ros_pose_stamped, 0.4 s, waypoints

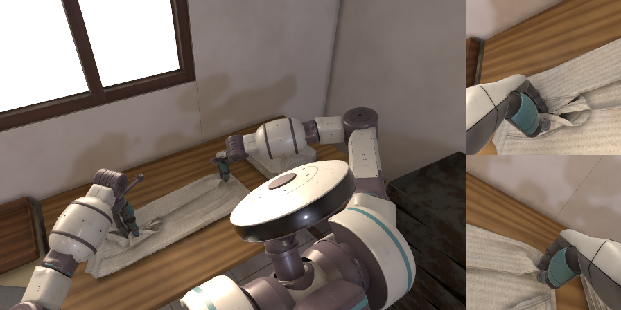R 817 -209 38, 1 0 -100, 98 -21 1, 3, tips 22 44 153, 30 66 155, 6 70 155. L 727 236 36, -45 -15 -88, -83 -28 48, 12, tips 22 -39 153, 30 -73 155, 6 -71 155. Base. Camera -186 318 962, 71 -40 -58, -52 -86 -3
right_pose: {position: {x: 0.8168, y: -0.2093, z: 0.0384}, orientation: {x: 0.777, y: 0.629, z: 0.003, w: 0.001}}
right_gripper: {position: 0.0035}
right_thumb: {thumb_x: 0.0217, thumb_y: 0.0442, thumb_z: 0.1534}
right_index: {index_x: 0.0299, index_y: 0.0659, index_z: 0.1552}
right_middle: {middle_x: 0.0057, middle_y: 0.0702, middle_z: 0.1548}
left_pose: {position: {x: 0.7273, y: 0.2364, z: 0.0356}, orientation: {x: 0.788, y: -0.565, z: -0.143, w: 0.199}}
left_gripper: {position: 0.0123}
left_thumb: {thumb_x: 0.0220, thumb_y: -0.0392, thumb_z: 0.1530}
left_index: {index_x: 0.0296, index_y: -0.0730, index_z: 0.1545}
left_middle: {middle_x: 0.0059, middle_y: -0.0709, middle_z: 0.1547}
base: {forward: 0.0000, left: 0.0000, turn_left: 0.000}

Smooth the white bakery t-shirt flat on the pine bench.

right_pose: {position: {x: 0.8168, y: -0.2094, z: 0.0383}, orientation: {x: 0.777, y: 0.629, z: 0.003, w: 0.001}}
right_gripper: {position: 0.0002}
right_thumb: {thumb_x: 0.0217, thumb_y: 0.0505, thumb_z: 0.1536}
right_index: {index_x: 0.0299, index_y: 0.0607, index_z: 0.1540}
right_middle: {middle_x: 0.0057, middle_y: 0.0609, middle_z: 0.1544}
left_pose: {position: {x: 0.7302, y: 0.2379, z: 0.0339}, orientation: {x: 0.788, y: -0.565, z: -0.143, w: 0.199}}
left_gripper: {position: 0.0000}
left_thumb: {thumb_x: 0.0213, thumb_y: -0.0455, thumb_z: 0.1530}
left_index: {index_x: 0.0296, index_y: -0.0652, index_z: 0.1547}
left_middle: {middle_x: 0.0059, middle_y: -0.0619, middle_z: 0.1548}
